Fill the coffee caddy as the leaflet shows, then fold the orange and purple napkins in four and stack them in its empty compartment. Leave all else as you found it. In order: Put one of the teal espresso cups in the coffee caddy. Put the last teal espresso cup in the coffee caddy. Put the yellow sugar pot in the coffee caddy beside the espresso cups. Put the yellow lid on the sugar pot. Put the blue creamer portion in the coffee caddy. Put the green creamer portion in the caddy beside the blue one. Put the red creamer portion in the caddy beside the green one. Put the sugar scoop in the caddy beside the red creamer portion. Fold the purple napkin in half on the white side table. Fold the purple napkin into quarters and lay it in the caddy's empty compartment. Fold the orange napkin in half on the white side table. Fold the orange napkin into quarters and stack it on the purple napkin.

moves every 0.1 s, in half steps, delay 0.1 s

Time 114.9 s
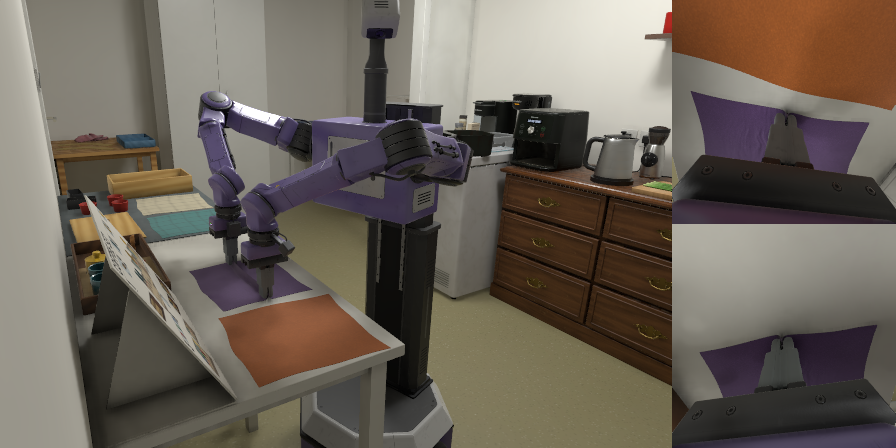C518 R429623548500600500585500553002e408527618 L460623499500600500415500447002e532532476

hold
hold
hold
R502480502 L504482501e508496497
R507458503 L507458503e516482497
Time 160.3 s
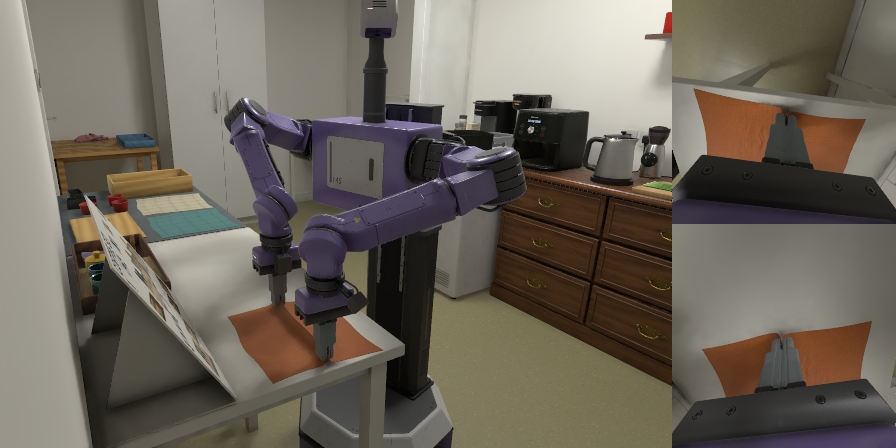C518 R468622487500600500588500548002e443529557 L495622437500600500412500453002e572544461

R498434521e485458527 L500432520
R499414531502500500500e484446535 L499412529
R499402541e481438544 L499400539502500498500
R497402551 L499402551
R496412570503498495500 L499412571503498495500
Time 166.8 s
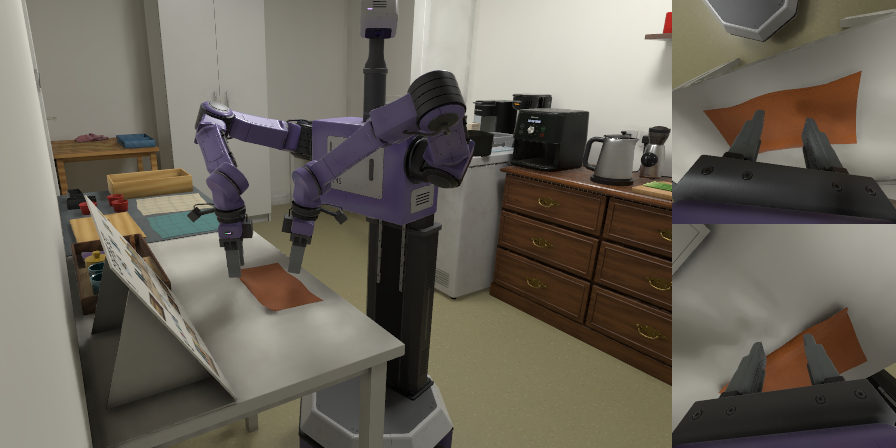C518 R442614512502600507489494599050e415532585 L475612516479598504508506400050e546512476

R558504496492450499500e500514490 L498506537491452516500e449440578
R557504500492450499500e501514492 L497506531489452516500e448448582
R554502505492454501500e501508494 L494506523489452516500e450458584
R548502508494462501500 L493504518487454517500e452466582
R534502508496474501500 L494502509490466514500e466478559
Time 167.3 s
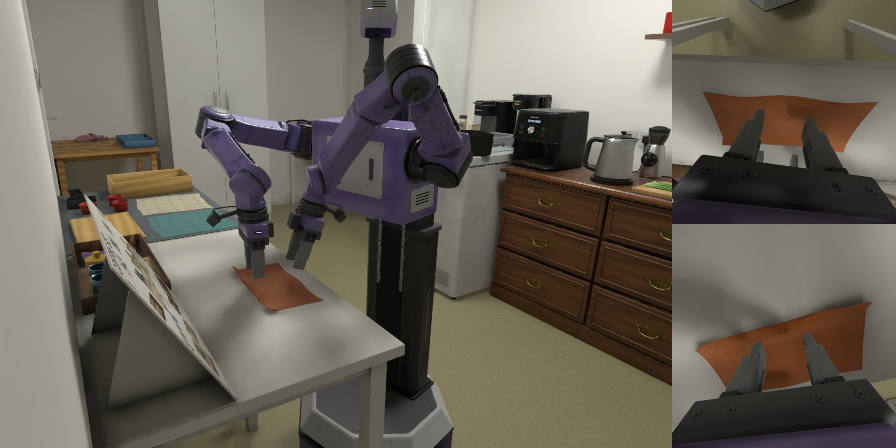C518 R453614512500600501456499590050e415535582 L474613522469594487540501408050e536500492

hold
R506500501
L500500500
hold
hold
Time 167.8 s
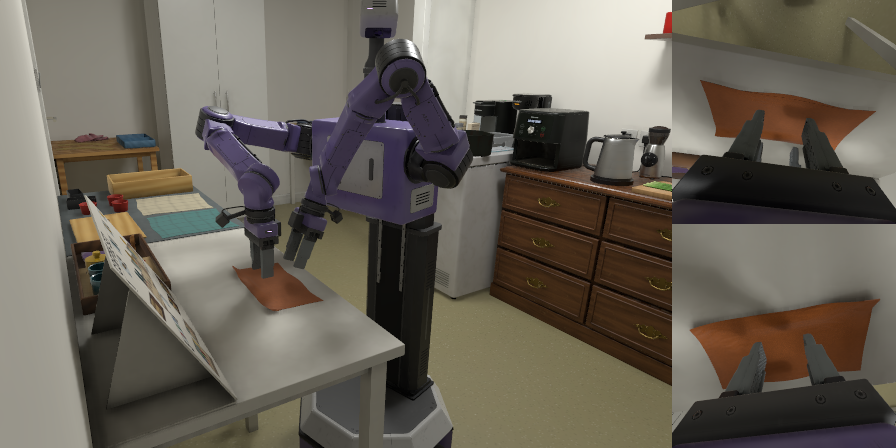C518 R456615513500600500449500586050e416535582 L474613523466592481550500414050e532497499

R500502500500502500506 L499512496500500500494
R502506500 L497526492500498500500
R504510497500504500500 L496538489
R503516495500506500500 L496544489500496500500
R504518497 L496538491
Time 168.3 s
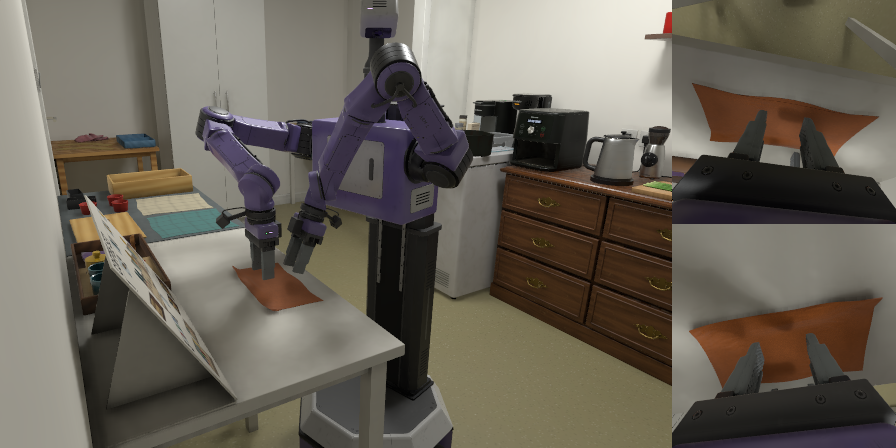C518 R456616512500600500450500586056e416535581 L473617522467592480551500414044e529499499

R502520498500504500500 L499532494
R502516500 L499522496
R500512500 L500518498
hold
hold
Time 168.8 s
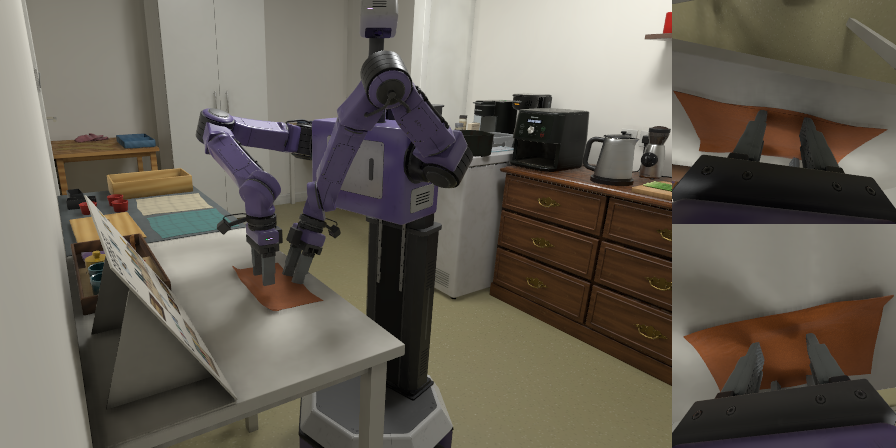C518 R457619512500600500452500588056e416537580 L473623521467592480552500415044e525503499

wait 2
L500500500
L500494500
L502494502
R500500500
L504502501
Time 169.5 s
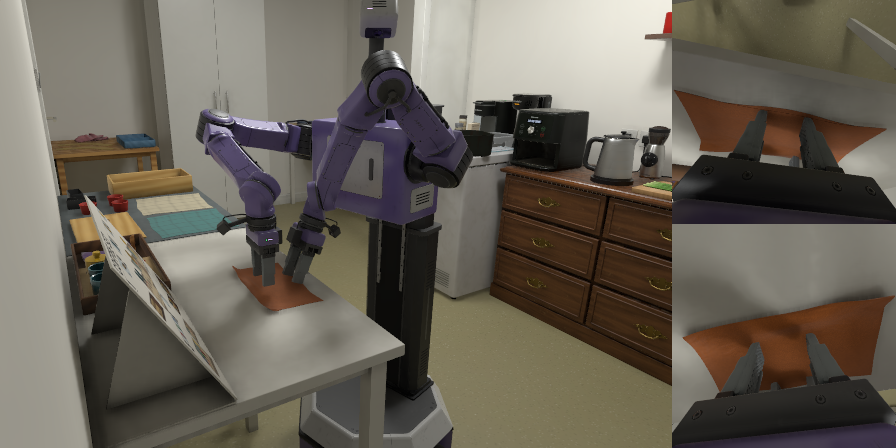C518 R457619512500600500452500588056e416537580 L473622521467592480552500415044e525502499

L502508502
L502510502
hold
hold
hold
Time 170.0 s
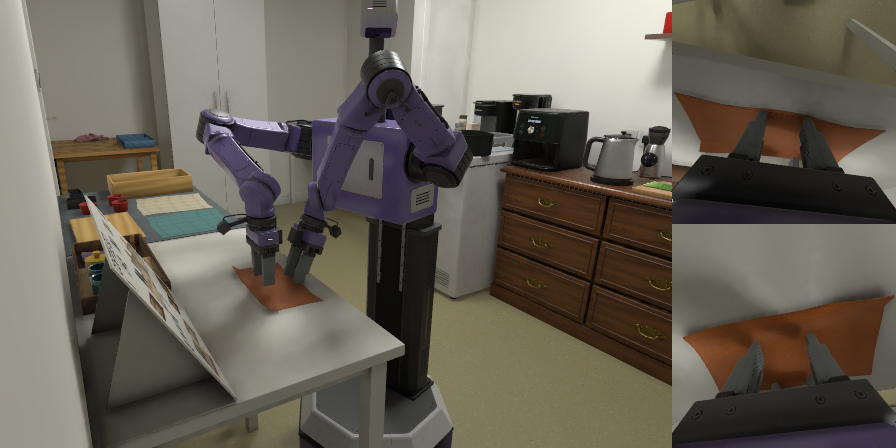C518 R457619512500600500452500588056e416537580 L473623521467592480552500415044e525503499

L500506500500500500490
L500506500500500500490
L500506500500500500490
L500506500500500500490
L500506500500500498490
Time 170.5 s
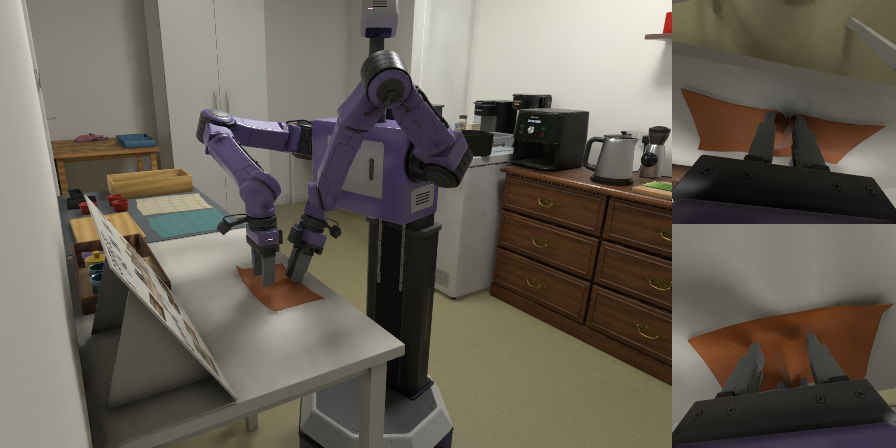C518 R457619512500600500452500588056e416537580 L473623521466592479552500415024e524503499

L500506500500500498490
L500506500502500500493
L500506500502500500493
hold
hold
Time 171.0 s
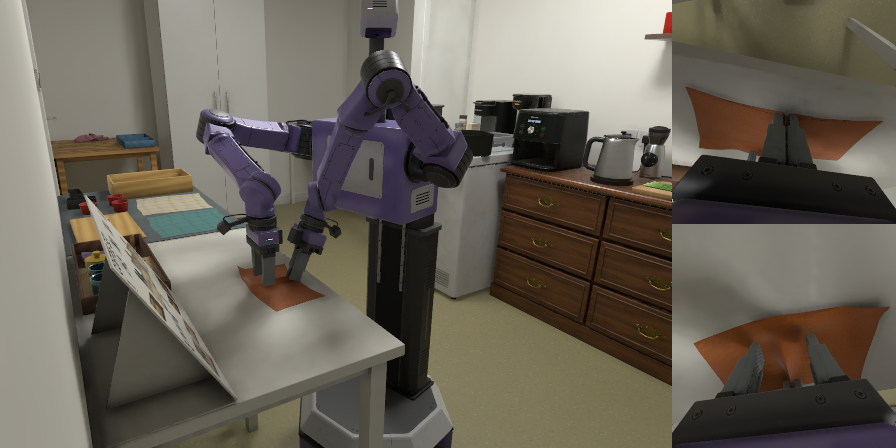C518 R457619512500600500452500588056e416537580 L473623521467592480552500415006e524503499

hold
L500504500
L500496500
R500502500 L500486500
R502510502 L500472500500500500495
R504516501 L500464500
R505516503 L502472500
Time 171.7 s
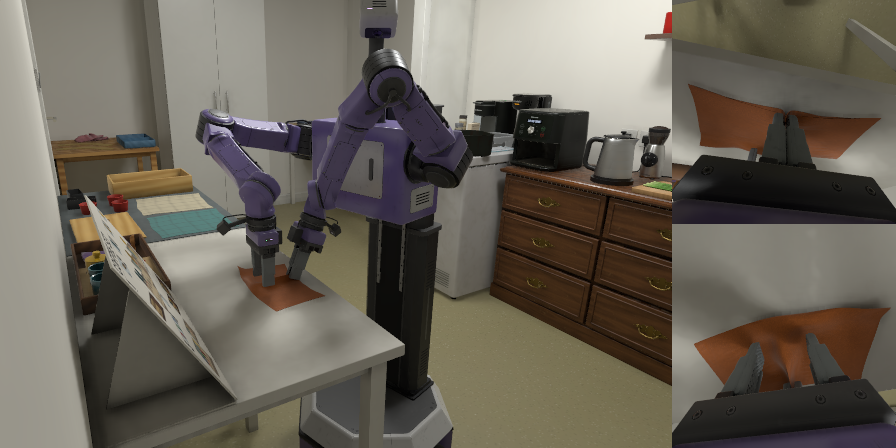C518 R457620512500600500452500588056e416537580 L473621521467592480552500415006e526501499

L500484500
L500494500
R500502500
hold
hold
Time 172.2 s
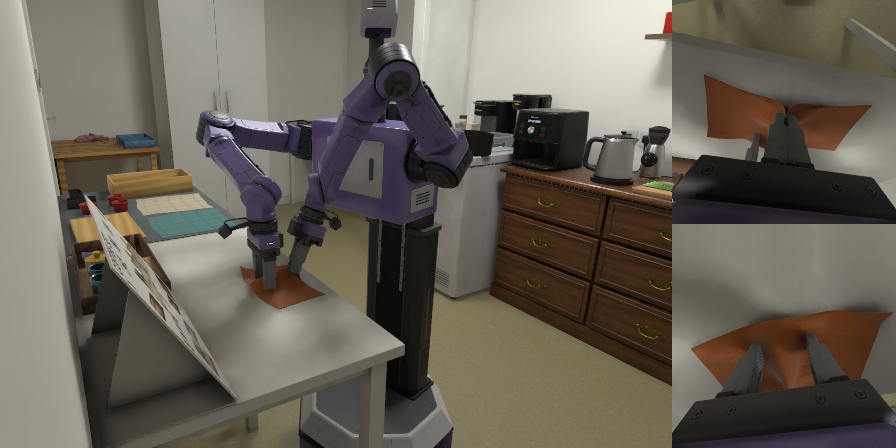C518 R457622512500600500452500588056e416538580 L473617521467592480552500415003e529499500

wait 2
R500506500
R500512500
R500516500
R500514500500500500490
R500510500500500500490
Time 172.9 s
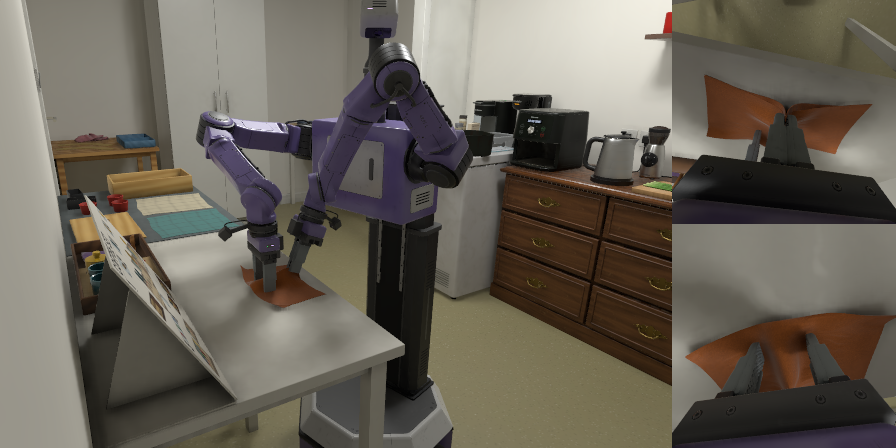C518 R457623512500600500452500588056e416538579 L473617521467592480552500415003e529499500

R500506500500500500490
R500502500500500500490
R500502500500500500490
R500502500500500500490
R500504500500500500490
